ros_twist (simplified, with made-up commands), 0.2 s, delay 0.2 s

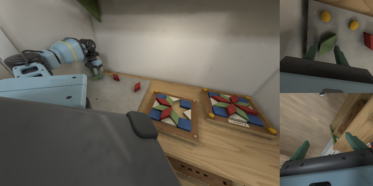R 412 -132 1062, 0 0 -100, 0 100 0, 110. L 122 788 855, 1 0 -100, 75 -66 1, 49. Base. Head 68 39. Camera 181 80 1202, 29 72 -63, 93 -37 0

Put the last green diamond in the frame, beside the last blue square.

right_twist: {linear: {x: 0.000, y: 0.000, z: 0.000}, angular: {x: 0.00, y: 0.00, z: 0.00}}
right_gripper: {position: 0.110}
left_twist: {linear: {x: 0.000, y: 0.000, z: 0.000}, angular: {x: 0.00, y: 0.00, z: 0.00}}
left_gripper: {position: 0.025}
cmd_vel: {linear: {x: 0.000, y: 0.000}, angular: {z: 0.00}}
head: {pan: 0.00, tilt: 0.00}
